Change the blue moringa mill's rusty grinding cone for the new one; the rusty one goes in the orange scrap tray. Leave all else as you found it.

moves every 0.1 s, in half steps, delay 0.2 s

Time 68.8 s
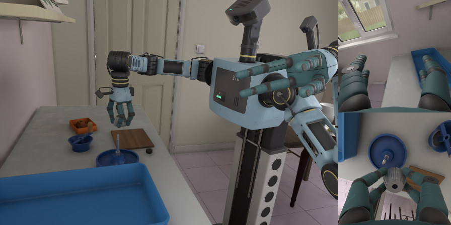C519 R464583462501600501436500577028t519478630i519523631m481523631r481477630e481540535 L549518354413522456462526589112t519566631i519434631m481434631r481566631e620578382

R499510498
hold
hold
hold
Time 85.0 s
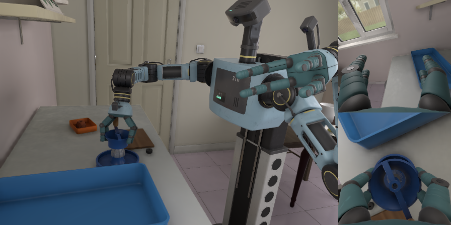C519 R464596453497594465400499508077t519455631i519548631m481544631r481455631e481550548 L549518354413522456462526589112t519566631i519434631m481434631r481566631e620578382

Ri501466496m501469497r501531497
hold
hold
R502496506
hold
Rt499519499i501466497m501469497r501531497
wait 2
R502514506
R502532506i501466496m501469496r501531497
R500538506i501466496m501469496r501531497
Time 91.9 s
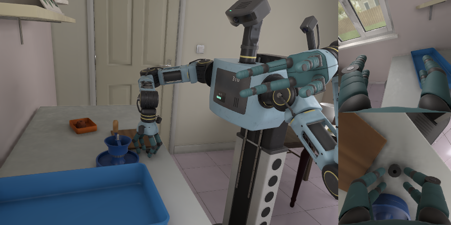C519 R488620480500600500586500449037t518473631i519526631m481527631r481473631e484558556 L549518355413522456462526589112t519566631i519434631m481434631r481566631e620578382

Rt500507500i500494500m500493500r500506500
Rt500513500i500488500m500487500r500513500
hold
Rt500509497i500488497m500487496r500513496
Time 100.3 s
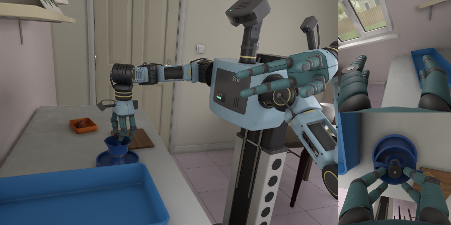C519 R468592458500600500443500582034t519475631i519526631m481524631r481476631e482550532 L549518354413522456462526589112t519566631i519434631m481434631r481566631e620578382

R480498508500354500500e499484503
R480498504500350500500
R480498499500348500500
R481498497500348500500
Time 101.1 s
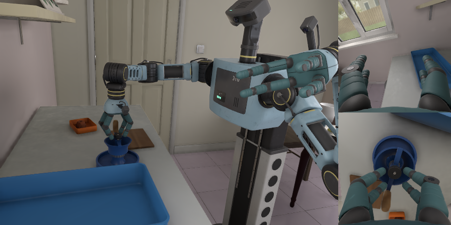C519 R461592458500600500424500435034t519475631i519525631m481525631r481475631e482547532 L549518354413522456462526589112t519566631i519434631m481434631r481566631e620578382

R497498482498348501500
R502498482498348501500
R506498483500348500500
R509498486500348500500e505492481
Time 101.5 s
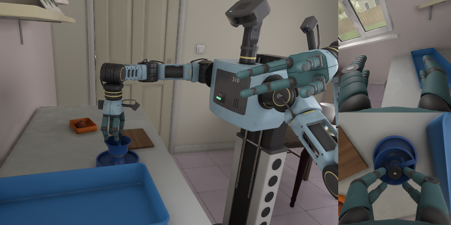C519 R460592455500600500504500400034t519475631i519525631m481525631r481475631e483546528 L549518354413522456462526589112t519566631i519434631m481434631r481566631e620578382

R515498488500348500500e504488488
R518500491498348501500
R519500495500348500500
R521498498500348500500
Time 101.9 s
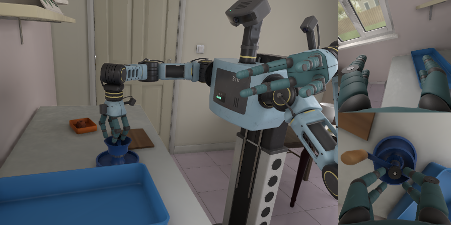C519 R461592452500600500581500441034t519475631i519525631m481525631r481475631e483545525 L549518354413522456462526589112t519566631i519434631m481434631r481566631e620578382

R522498502500348500500
R524500506498348501500e497494508
R520500507498368501500t500510500i500494499m500495500r500505500e497496510
R514498509500404500500
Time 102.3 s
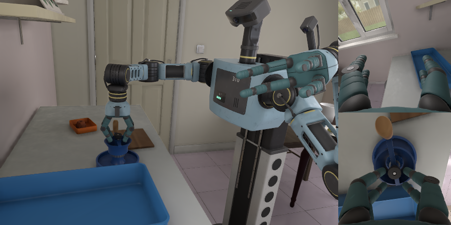C519 R465592451500600500596500527034t519475631i519525631m481525631r481475631e483545525 L549518354413522456462526589112t519566631i519434631m481434631r481566631e620578382

R509498505500454500500t500504500i500494500m500495500
R503500501500504500500t500499500i500495500m500495500r500505500
R497500497500554500500i500501500m500495500
R489500494500598500500i500501500r500504500
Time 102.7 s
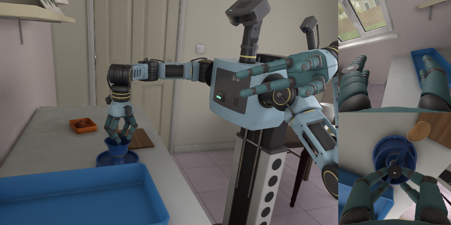C519 R467592452500600500571500571023t519480631i519520631m481520631r481479631e483544527 L549518355413522456462526589112t519566631i519434631m481434631r481566631e620578382

R480498493500630500500t500512496i500483494m500485494r500515494e505496485
R477500496500646500500t500524489i500466482m500470483r500530483
R475498503500650500500t500530484i500457472m500463474r500537474
R478498509500652500500t500526486i500460474m500475482r500525482
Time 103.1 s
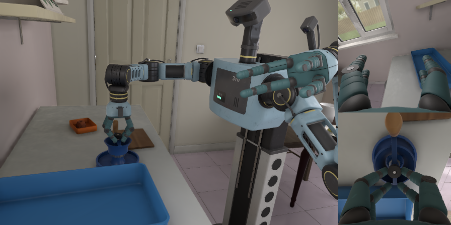C519 R465592450500600500598500521021t519482631i519519631m481510629r481489628e484545525 L549518354413522456462526589112t519566631i519434631m481434631r481566631e620578382

R478498515500652500500t500525488i500461476m500477485r500523485
R481498518501652502500t500524489i500462478m500478486r500522487e498500507
R485498523501652502500t500523489i500463478m500479486r500521487e496500512
R491498525500652500500i500464479m500480487r500520487e495498521
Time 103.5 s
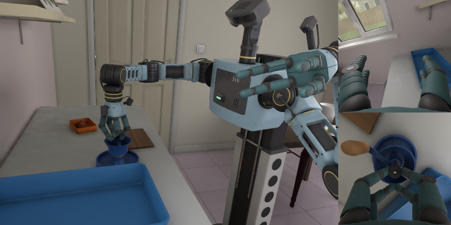C519 R461592451501600500577500437019t519483630i519519631m481505626r481495626e484545524 L549518354413522456462526589112t519566631i519434631m481434631r481566631e620578382

R494498528500652500500t500522490i500465480m500481488r500519488
R500498528500652500500t500521491i500465481r500518489
R507498528500652500500i500466482m500482489
R510498526500652500500
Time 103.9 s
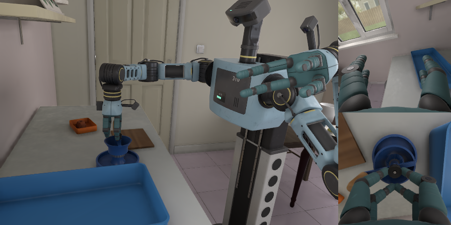C519 R459592455500600500499500400019t519483630i519518631m481505626r481495626e483545528 L549518354413522456462526589112t519566631i519434631m481434631r481566631e620578382

R516498524500652500500i500467483m500483490r500517490e496506523
R521498520500652500500t500521491
R523498515499652498500t500520491i500468483r500516490
R525498509499652498500
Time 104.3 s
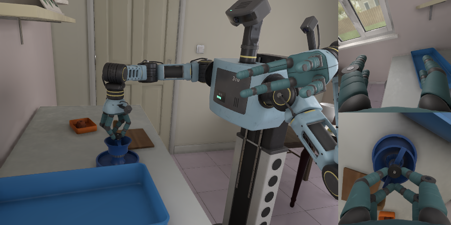C519 R461592459499600500421499439019t519482630i519518631m481505626r481495626e482547532 L549518354413522456462526589112t519566631i519434631m481434631r481566631e620578382

R526498505499652498500t499520492i500469484m500484491r500516491e500508500
R525498499500652500500e501504497
R521498494500642500500t500510497i500483494m500492496r500508496
R516498492500628500500t501500500i500501500m500500499r500500499
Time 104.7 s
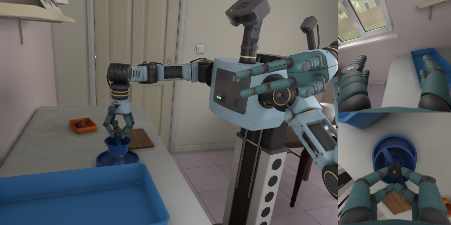C519 R465592460500600500403500524019t519482630i519518631m481505626r481495626e482549534 L549518354413522456462526589112t519566631i519434631m481434631r481566631e620578382

R512498493499596498500t501498500i500502500m500502500r500498500
R507500497500556500500t500497499i500504500m500504500r500496500
Rt500494500i500507500m500511502r500489502
Rt499493500i500506500m500514503r500487503
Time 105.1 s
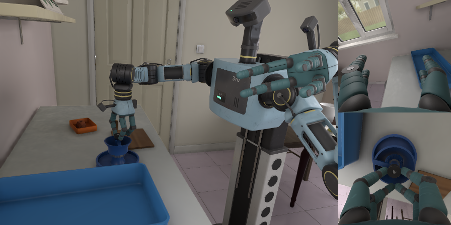C519 R468592458500600500441500581024t519479631i519520631m481507627r481493627e482550532 L549518354413522456462526589112t519566631i519434631m481434631r481566631e620578382

Rt500496500i500503500m500513503r500487503
Rt499500500m500509502r500491502
R501498504500494500500m500506502r500494502
R497498508499464498500
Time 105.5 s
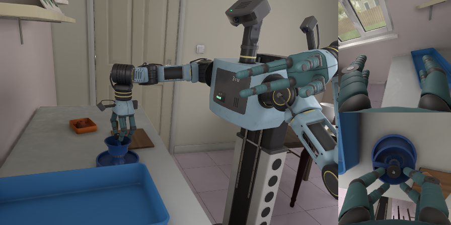C519 R468593458500600500446500584036t519473631i519526631m481520630r481480629e482550532 L549518354413522456462526589112t519566631i519434631m481434631r481566631e620578382

R492498512499430498500r500498501
R485498512498394501500e497490510
R483498511498374501500r500499500e498488505
R481498507498362501500e498486501
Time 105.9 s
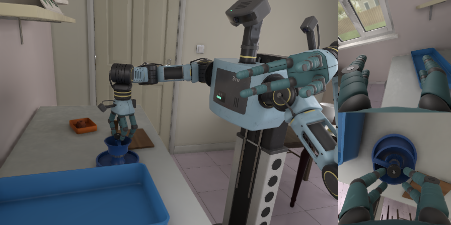C519 R467592459500600500426500568034t518475631i519526631m481525631r481476631e482550533 L549518354413522456462526589112t519566631i519434631m481434631r481566631e620578382

R480500504500358500500
R480498499500356500500
R481498497500356500500
R484498493500356500500
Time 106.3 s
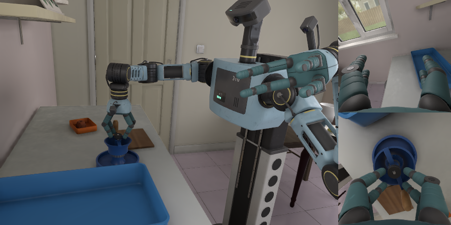C519 R463592459500600500400500494034t518475631i519526631m481525631r481475631e482548533 L549518355413522456462526589112t519566631i519434631m481434631r481566631e620578382

R487500490498356501500e502488482
R489500487498356501500
R492500486498356501500
R496498484498356501500
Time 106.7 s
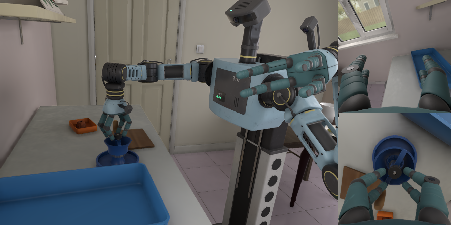C519 R461592458501600500439500421034t518475631i519526631m481525631r481475631e482547531 L549518354413522456462526589112t519566631i519434631m481434631r481566631e620578382

R500498485501356502500
R506498483501356502500
R509498484501356502500e506492483
R512500487498356501500e502490484
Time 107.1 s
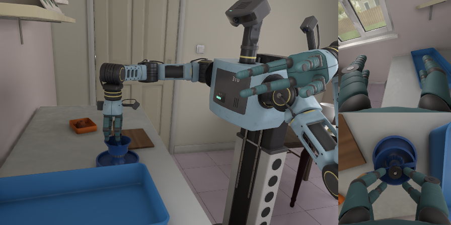C519 R460592454500600500519500402034t518475631i519526631m481525631r481475631e483546528 L549518354413522456462526589112t519566631i519434631m481434631r481566631e620578382

R515500490498356501500
R517500495500356500500
R520498496500356500500
R522498500500356500500
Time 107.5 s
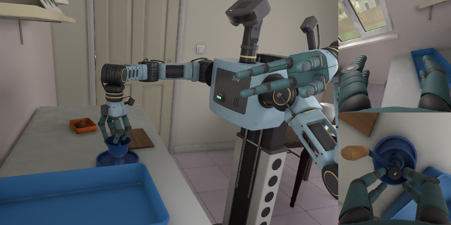C519 R462592452500600500587500450034t518475631i519526631m481525631r481475631e483545525 L549518354413522456462526589112t519566631i519434631m481434631r481566631e620578382

R522498502500356500500e500498504
R522498506500356500500e498496507
R521498509500362500500t501505500i500494500m500495500r500506500e498496512
R515498511500392500500t501510500i500490500r500510500e497494510
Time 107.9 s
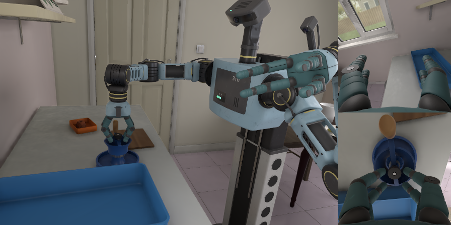C519 R465592451500600500595500533034t518475631i519526631m481525631r481475631e483545525 L549518354413522456462526589112t519566631i519434631m481434631r481566631e620578382

R510500509500430500500t500504500i500495500m500495500r500505500
R504500505500480500500t500501500i500495500m500495500r500505500
R500500500500526500500t500501500i500498500m500498500r500501500
R491500495500574500500t500513496i500481493m500482493r500518493
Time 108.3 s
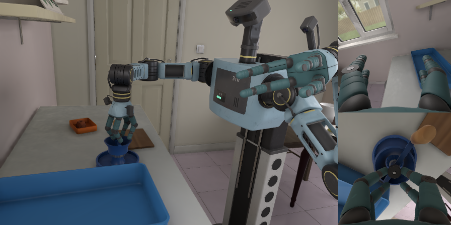C519 R467592452500600500560500580023t519480631i519520631m481520631r481482631e483544527 L549518354413522456462526589112t519566631i519434631m481434631r481566631e620578382

R486500491498612501500t500524489i500466481m500468482r500532482
R482500492498634501500t500530484i500459472m500463474r500537474
R479498495498642501500t500526487i500462476m500477484r500524484e503496486
R477498501500644500500t500523489i500464479m500480487r500520487
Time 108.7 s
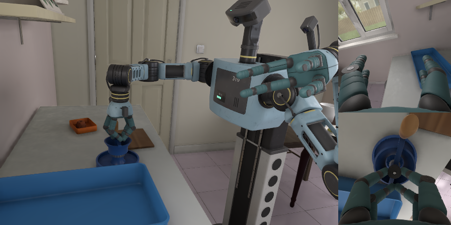C519 R466592451500600500589500546019t519482630i519518631m481506626r481495626e483545526 L549518354413522456462526589112t519566631i519434631m481434631r481566631e620578382

R476498505500644500500t500521490i500466480m500482489r500519488
R478498509500644500500t500520491i500467481m500483490r500518489
R480498514500644500500i500468482r500517490
R482498520500644500500m500484490r500516490e497504508
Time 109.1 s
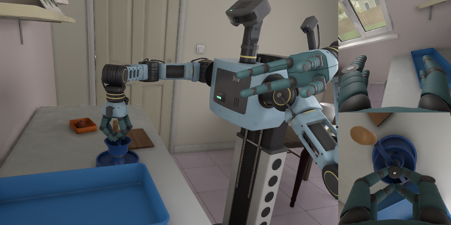C519 R462592451500600500593500464019t519483630i519518631m481506626r481495626e484545524 L549518354413522456462526589112t519566631i519434631m481434631r481566631e620578382

R485498523500644500500t500519492i500469483m500484491r500516491e495498515
R491498525500644500500m500485491
R494498528500644500500
R500498528500644500500
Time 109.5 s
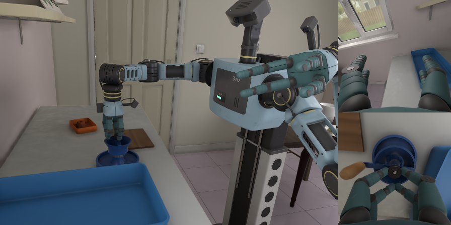C519 R459593453501600500534500406019t519483630i519518631m481506626r481495626e483546526 L549518354413522456462526589112t519566631i519434631m481434631r481566631e620578382

R505498528500644500500
R508498527502644499500t500518492i500470484m500485492r500515491e496504523
R513498523502644499500
R517498521502644499500
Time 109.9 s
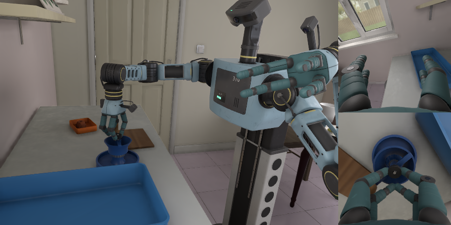C519 R460593457500600499452499412019t519482630i519518631m481506626r481495626e482547530 L549518354413522456462526589112t519566631i519434631m481434631r481566631e620578382

R520498518500644500500
R522498513500644500500
R524498508500644500500e500504504
R524498501500644500500e500502496
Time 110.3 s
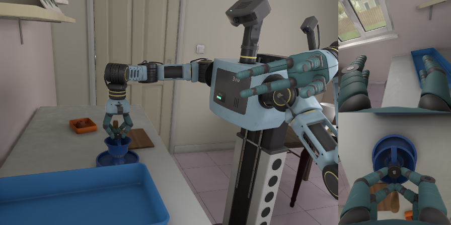C519 R463593459500600500402500478019t519482630i519518631m481506626r481495626e482548533 L549518354413522456462526589112t519566631i519434631m481434631r481566631e620578382

R522498496500640500500t499514495i500477489m500489494r500511494e502502495
R517498495499626498500t500505498i500492497m500496498r500504498
R513498495499602498500t500499500i500501500m500501500r500499500
R510498498500566500500t500497500i500504500m500503500r500497500
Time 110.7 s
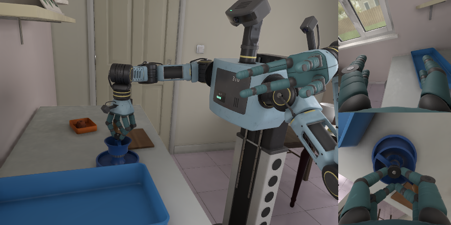C519 R466593459500600500419500558020t519482630i519517631m481506626r481495626e482549534 L549518354413522456462526589112t519566631i519434631m481434631r481566631e620578382

Rt500496500i500505500m500505500r500495500
Rt500494500i500507500m500512502r500487502
R501500502t500494500i500505500m500513503r500486503
Rt500499500m500512503r500487503
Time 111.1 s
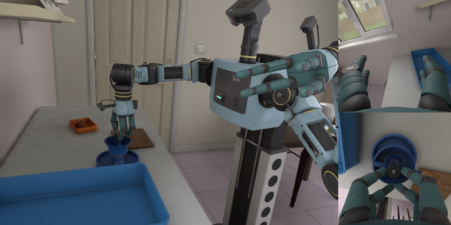C519 R468592458500600500446500584028t519477630i519521631m481510627r481491627e482550532 L549518355413522456462526589112t519566631i519434631m481434631r481566631e620578382

Rr500492503
R498500505500476500500m500505502r500495502
R493498509498436501500r500497501
R487498511498394501500t499500501
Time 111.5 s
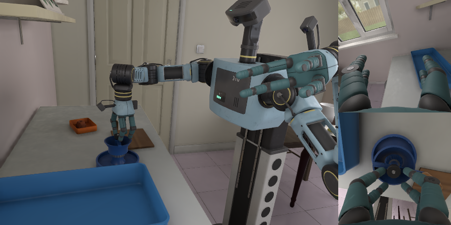C519 R468593458500600500445500584035t519474631i519525631m481523630r481477630e482550532 L549518354413522456462526589112t519566631i519434631m481434631r481566631e620578382

R483498511500368500500e498488507
R481500507500354500500
R480500504500350500500
R480500499500348500500
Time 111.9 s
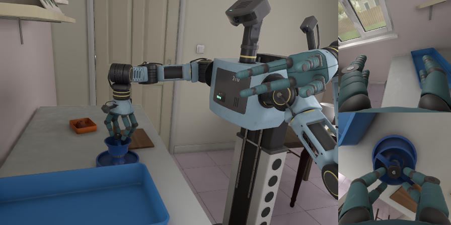C519 R465593459500600500407500538035t518474631i519525631m481525631r481475631e482549533 L549518355413522456462526589112t519566631i519434631m481434631r481566631e620578382

R481498495500348500500
R484498491498348501500e502490482
R485498489498348501500e502486484
R489500487498348501500
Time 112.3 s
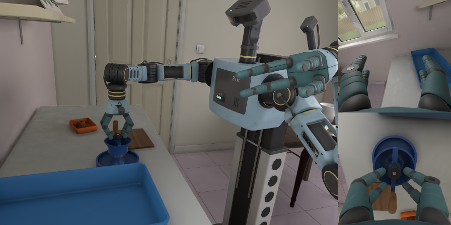C519 R462593458500600500413500451035t518474631i519525631m481525631r481475631e482548532 L549518354413522456462526589112t519566631i519434631m481434631r481566631e620578382

R492498486500348500500
R498498484501348502500
R502498484499348503500
R508500482498348501500e505494481
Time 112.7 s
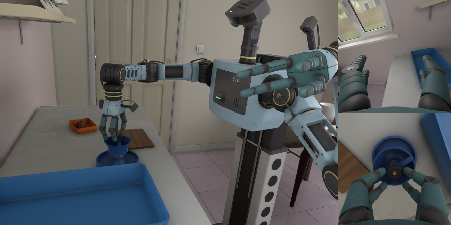C519 R460593456501600500484500401035t518474631i519525631m481525631r481475631e482546529 L549518354413522456462526589112t519566631i519434631m481434631r481566631e620578382

R511500485500348500500e505490481
R515500488500348500500e504490483
R518498491500348500500e503492492
R519498495498348501500
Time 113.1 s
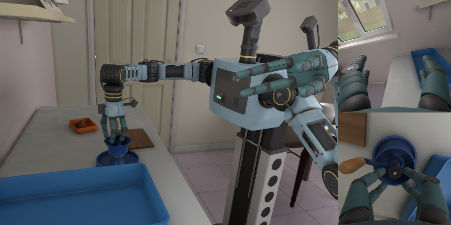C519 R461593452500600500567500426035t518474631i519525631m481525631r481475631e483545526 L549518355413522456462526589112t519566631i519434631m481434631r481566631e620578382

R523498498498348501500
R522498502498348501500
R524498506498348501500
R519498510500370500500t500506500i500490500m500495500r500504500e498496512
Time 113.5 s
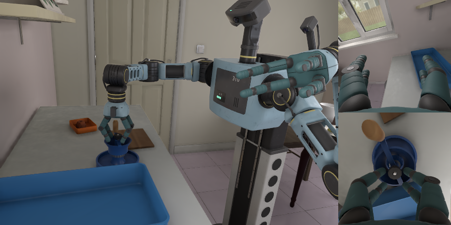C519 R464593451500600500600500507035t518474631i519525631m481525631r481475631e483545525 L549518354413522456462526589112t519566631i519434631m481434631r481566631e620578382

R514500509500404500500
R507500506500454500500t500506500i500495500m500495500r500504500
R501500502500502500500t500506500i500500499m500495500r500504500
R494500496500552500500t500501500m500495500r500504501
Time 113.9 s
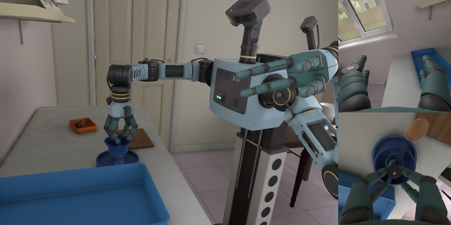C519 R467593452500600500571500570024t518479632i519519631m481521631r481478631e483545527 L549518355413522456462526589112t519566631i519434631m481434631r481566631e620578382

R488500492500598500500r500504500
R483498494500630500500t500507498i500492498m500493498r500507498
R478498498500646500500t500518493i500476491m500478490r500521490e504496488
R477498502500652500500t500526487i500464481m500468480r500532481
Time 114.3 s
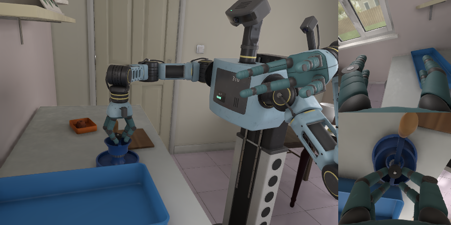C519 R466593451500600500590500544024t518481632i519521631m481516631r481482631e483545526 L549518354413522456462526589112t519566631i519434631m481434631r481566631e620578382

R477498507500652500500t500523489i500467483m500476485r500524486
R479498513500652500500t501519491i500472487m500486492r500514493
R481498518500652500500t501517493i500474489m500489495r500511495
R485498521500652500500t500516494i500476490m500491496r500509496e497504514
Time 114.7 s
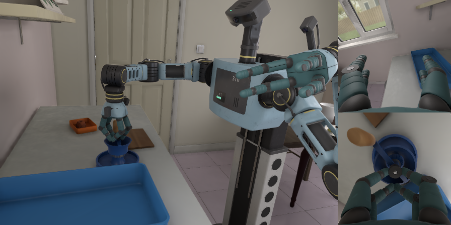C519 R461593451501600500591499457019t518484631i519519631m481504626r481494626e484545524 L549518355413522456462526589112t519566631i519434631m481434631r481566631e620578382

R491498525500652500500t500515494i500477491m500492496r500508496e495500519
R495498526500652500500t500514494i500479491m500493496r500507496e494500517
R500498528502652499500t500513495i500480492m500494497r500505497e495504521
R506498526502652499500i500481493m500495497r500505498e497506525
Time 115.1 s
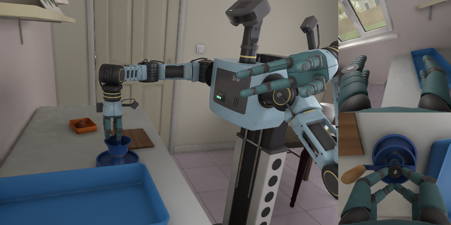C519 R459593454500600499523499403020t519483631i519519631m481505627r481493627e483546527 L549518355413522456462526589112t519566631i519434631m481434631r481566631e620578382

R510498526500652500500t500513495r500505498e495508526
R515498522500652500500e496506523
R518498519499652498500
R521498515499652498500
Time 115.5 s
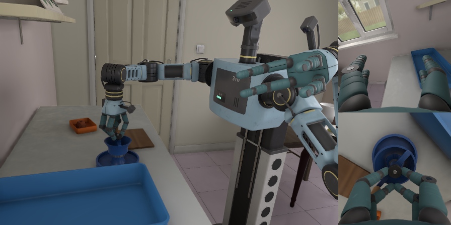C519 R460593458500600500438500421020t519483631i519519631m481505627r481493627e482547531 L549518354413522456462526589112t519566631i519434631m481434631r481566631e620578382

R523500510499652498500
R525498503500652500500t500514495i501481492m500494497r500506497
R523498498500652500500e501504497
R521498494500646500500t500508498i500490497m500497499r500503499
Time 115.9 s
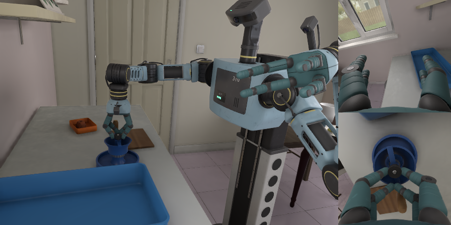C519 R464593460500600499400500499020t519482631i519519631m481505627r481493627e482549534 L549518354413522456462526589112t519566631i519434631m481434631r481566631e620578382

R518498491499632498500t500501500i500501500m500501500r500500501
R512498493499602498500t500498500i500502500m500502500r500498500
R507500497500560500500t500496499i500504500m500504500r500496500
Rt500493499i500507500m500512502r500489501
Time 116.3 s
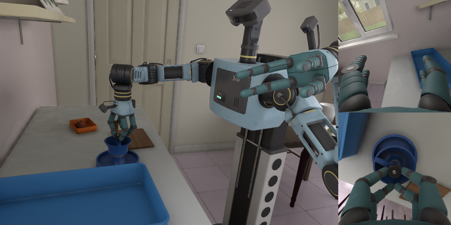C519 R467593458500600500432500573022t519481632i519520631m481506627r481492628e482550533 L549518354413522456462526589112t519566631i519434631m481434631r481566631e620578382

Rt500493499i500506500m500514503r500487503
Rt500497500i500502500m500513503r500488503
R501498502m500509502r500492502
Rm500506501r500495501
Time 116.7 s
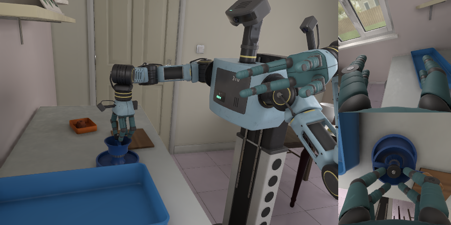C519 R468593458500600500446500584036t519474631i519526631m481517629r481482629e482550532 L549518355413522456462526589112t519566631i519434631m481434631r481566631e620578382

R499498503500494500500r500497501
R497498508500462500500
R492498512500424500500
R486498514500386500500e498492505
